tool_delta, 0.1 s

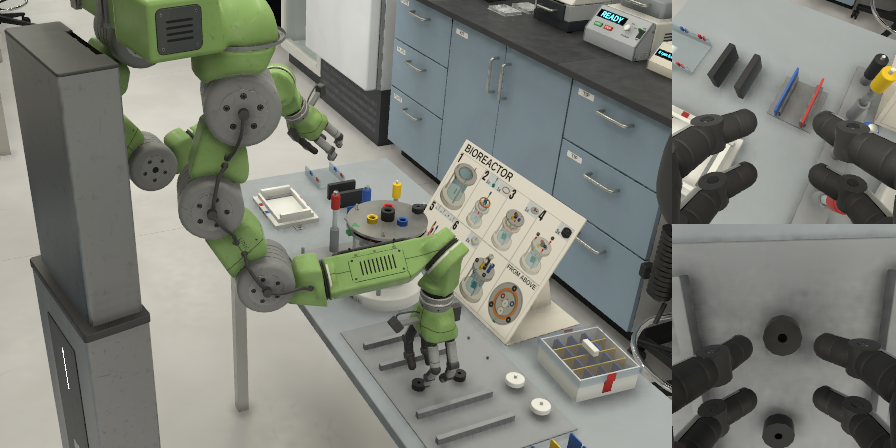R 204 992 1226, -1 100 0, -41 0 91, 36, tips 18 -26 147, 18 26 146, -18 26 146, -18 -26 146. L 3 786 1768, 42 75 50, 76 0 -65, 32, tips 18 24 147, 18 -24 147, -18 -25 147, -18 24 147. Base. Camera 1033, 2 49 87, 100 -3 0

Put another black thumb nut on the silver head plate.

R499500518500499500501t500500500i500500500m500500500r500500500 L500500500500500500501i500500501m500500500r500500500 B500500500
